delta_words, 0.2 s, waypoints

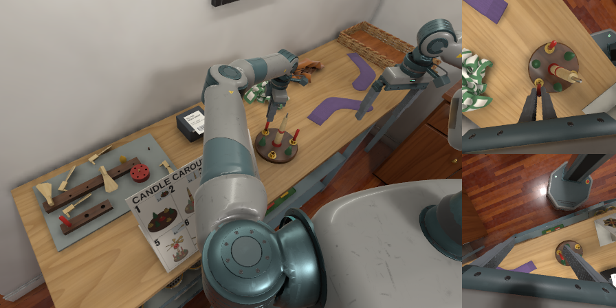R 529 560 605, 0 100 0, -98 0 -18, 128. L 228 764 766, 0 100 0, 6 0 -100, 12. Base. Camera 885, 7 80 59, 100 -9 0

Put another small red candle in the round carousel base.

R right 0 tipaway 0 L right 1 down 6 near 1 close 3 B500500500
